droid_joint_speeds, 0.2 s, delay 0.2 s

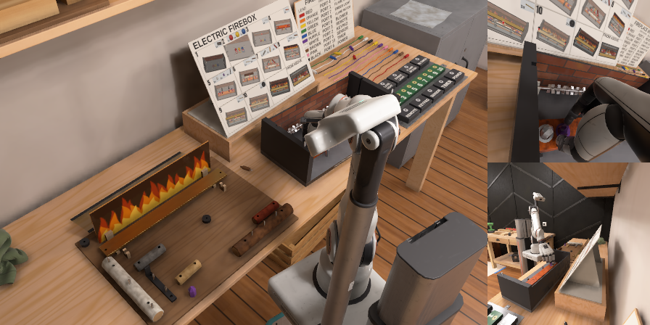R joints 36 0 125 27 27 -43, 527 -234 71, 5 13 -99, 91 -42 -1, 12, tips 22 43 176, 22 88 178, 9 64 89, -14 60 80, -32 59 73. Torso joints 411. Base. Camera -438 666 1199, 61 -40 -68, -54 -84 0

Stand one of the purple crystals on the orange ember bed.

[0.00, -0.03, -0.03, -0.09, 0.06, 0.07, 0.83, 0.000, 0.000, 0.000, -0.001, 0.005, 0.000, -0.005, -0.008, 0.036, -0.001, 0.002, 0.005, 0.004, -0.011, 0.021, 0.000, 0.000, 0.000, 0.00]
